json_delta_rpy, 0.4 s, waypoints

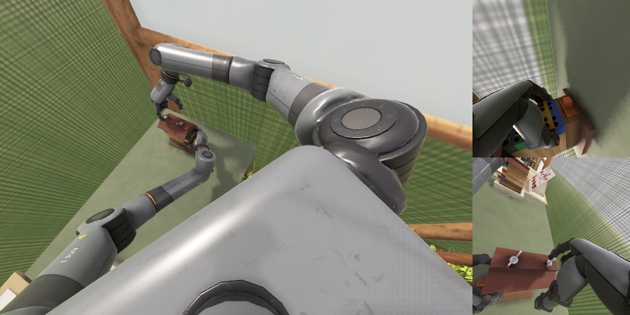R 648 -61 190, 0 0 -100, 4 100 0, 52, tips 17 0 124, 28 92 125, 6 44 75, -13 40 67. L 562 -81 57, 77 45 -46, -51 86 -1, 50, tips 7 -12 122, 26 -77 125, 6 -80 124, -15 -79 121. Base. Camera 98 -33 727, 35 -24 -91, -57 -83 0

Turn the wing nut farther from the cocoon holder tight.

{"right": {"position": {"x": 5.9, "y": -0.3, "z": 19.4}, "rotation": {"roll": 0.1, "pitch": -0.3, "yaw": -0.4}, "grip": 0.55, "thumb": {"thumb_x": 0.1, "thumb_y": 0.7, "thumb_z": 0.0}, "index": {"index_x": 0.7, "index_y": 2.3, "index_z": -0.4}, "middle": {"middle_x": 0.0, "middle_y": 0.1, "middle_z": -0.1}, "ring": {"ring_x": -0.1, "ring_y": 0.1, "ring_z": -0.5}}, "left": {"position": {"x": -0.1, "y": 0.9, "z": -7.5}, "rotation": {"roll": 0.6, "pitch": 1.1, "yaw": -0.3}, "grip": 0.37, "thumb": {"thumb_x": 6.4, "thumb_y": -38.9, "thumb_z": -8.9}, "index": {"index_x": -1.9, "index_y": 19.3, "index_z": -4.2}, "middle": {"middle_x": 0.0, "middle_y": 11.0, "middle_z": -2.2}, "ring": {"ring_x": 1.0, "ring_y": 6.1, "ring_z": -0.8}}}
